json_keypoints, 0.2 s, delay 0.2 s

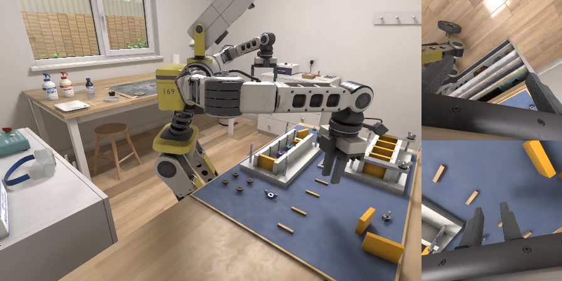R 456 -423 109, -1 1 -100, 32 -95 -1, 26. L 330 350 200, 0 0 -100, 100 9 0, 110. Base. Camera 207 -981 452, -11 90 -42, 99 13 1
{"right": {"points": [456.4, -424.1, 229.2, 448.4, -401.6, 109.4, 463.1, -444.9, 109.0]}, "left": {"points": [329.9, 349.9, 320.2, 394.5, 355.9, 200.1, 265.0, 344.0, 200.3]}, "base": [0.0, 0.0, 0.000]}

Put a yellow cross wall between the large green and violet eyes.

{"right": {"points": [520.9, -486.9, 205.0, 505.2, -470.5, 84.9, 536.4, -503.9, 85.0]}, "left": {"points": [330.3, 350.1, 320.0, 394.7, 356.1, 199.8, 265.3, 344.2, 200.1]}}
